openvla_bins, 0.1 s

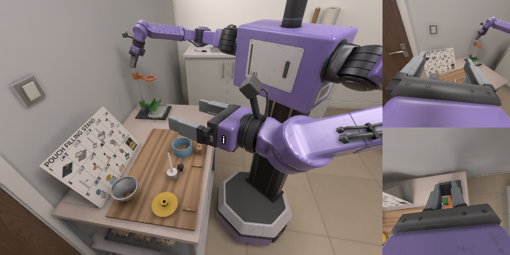R -353 -385 1105, -42 66 62, 16 -62 77, 26. L -1 -29 396, -79 -27 54, 61 -41 68, 94. Base. Camera 710, -6 -78 -62

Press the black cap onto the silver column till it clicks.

128 129 129 128 128 128 0 128 128 128 128 128 128 255 128 128 128
